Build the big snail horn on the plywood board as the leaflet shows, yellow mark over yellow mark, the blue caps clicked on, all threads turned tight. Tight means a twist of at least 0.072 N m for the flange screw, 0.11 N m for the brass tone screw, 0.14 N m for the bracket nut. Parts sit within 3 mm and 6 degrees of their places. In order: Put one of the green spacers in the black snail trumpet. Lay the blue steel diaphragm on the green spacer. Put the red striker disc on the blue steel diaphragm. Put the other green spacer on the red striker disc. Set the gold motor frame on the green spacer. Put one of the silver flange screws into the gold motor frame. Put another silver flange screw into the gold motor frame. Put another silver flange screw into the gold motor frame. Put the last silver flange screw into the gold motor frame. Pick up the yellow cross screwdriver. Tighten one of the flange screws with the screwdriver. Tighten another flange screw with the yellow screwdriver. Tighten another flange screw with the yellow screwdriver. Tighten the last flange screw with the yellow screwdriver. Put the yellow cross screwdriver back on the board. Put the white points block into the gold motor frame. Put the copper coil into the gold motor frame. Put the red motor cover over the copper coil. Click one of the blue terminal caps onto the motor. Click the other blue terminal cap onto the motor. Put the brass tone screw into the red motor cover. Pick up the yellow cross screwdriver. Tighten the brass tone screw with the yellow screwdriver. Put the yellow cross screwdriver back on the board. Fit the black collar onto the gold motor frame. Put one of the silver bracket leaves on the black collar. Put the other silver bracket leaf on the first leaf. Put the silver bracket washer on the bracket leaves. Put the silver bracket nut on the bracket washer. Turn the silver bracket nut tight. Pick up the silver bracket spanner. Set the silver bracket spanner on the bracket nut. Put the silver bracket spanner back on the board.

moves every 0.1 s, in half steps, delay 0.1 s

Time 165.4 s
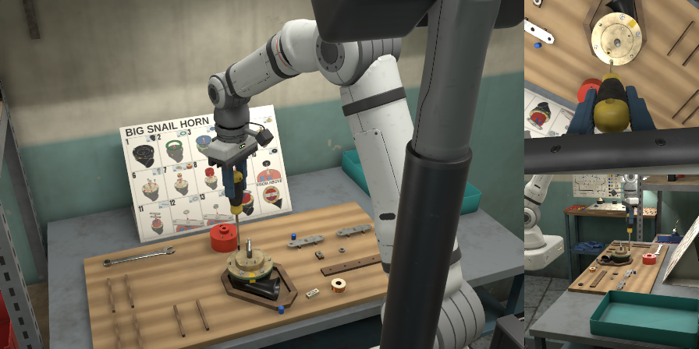C530 R488655501502600499444500417032e535554433

R501506498500500500500
hold
hold
hold
R500502500498544499500
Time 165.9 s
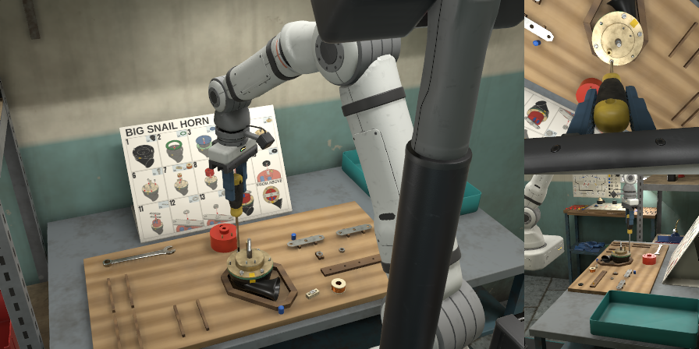C530 R488656501501600500445501417032e535554433

R499502502498588499500
R499502502498612499500
R501502498500614500500
R501502498500614500500
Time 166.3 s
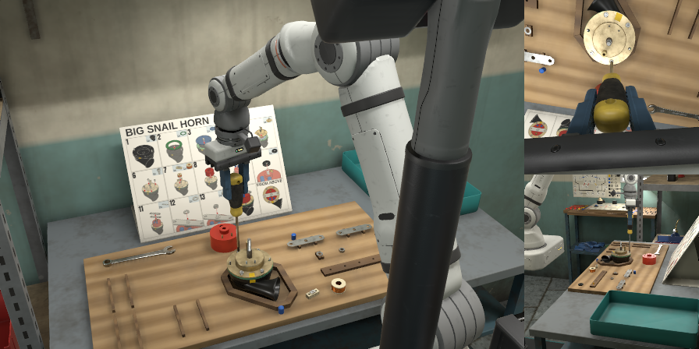C530 R488656501501600499413500451032e535555434

R501504498500614500500
R501504503497614501500
R501504503497614501500
R498504499500614500500
